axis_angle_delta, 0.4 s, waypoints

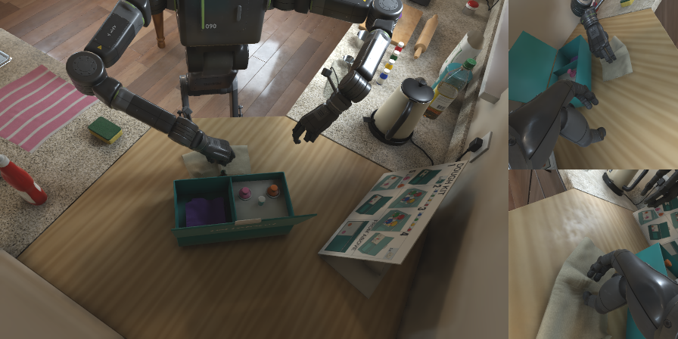R 426 -66 16, 0 3 -100, 1 100 3, 27, tips 15 27 123, 23 69 125, 6 69 124, -10 40 63, -21 40 57. L 453 213 143, -1 0 -100, -29 96 0, 44, tips 15 -17 124, 24 -76 126, 6 -76 125, -10 -40 66, -22 -39 59. Base. Camera 1045 -198 988, -49 22 -85, 22 97 12

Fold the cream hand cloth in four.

right position: -0.1 0.0 1.7; rotation: 1.00 0.09 0.03 0.5; gripper: 4.2; thumb: 0.0 -0.9 0.2; index: 0.0 0.7 0.1; middle: 0.1 0.7 0.1; ring: 0.0 0.0 0.3; little: 0.0 0.0 0.3
left position: -0.1 0.0 0.0; gripper: 4.3; thumb: 0.0 -0.1 0.0; index: 0.0 0.0 0.0; middle: 0.0 0.0 0.0; ring: 0.0 0.0 0.0; little: 0.1 0.0 -0.1
base: 0.0 0.0 0.0
